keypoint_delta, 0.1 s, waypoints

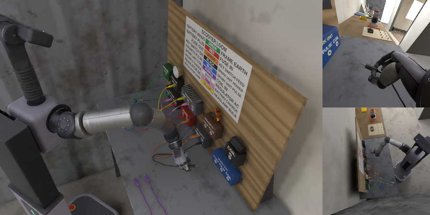R 131 977 722, 54 84 -7, -10 -3 -100, 2, tips 14 27 90, 16 46 91, 5 38 53, -8 35 47. Base. Camera 1062, 0 65 76, 100 0 0

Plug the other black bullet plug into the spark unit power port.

R579514497483503549497505559t501510495i502491494m500500500r500500500 B500500500
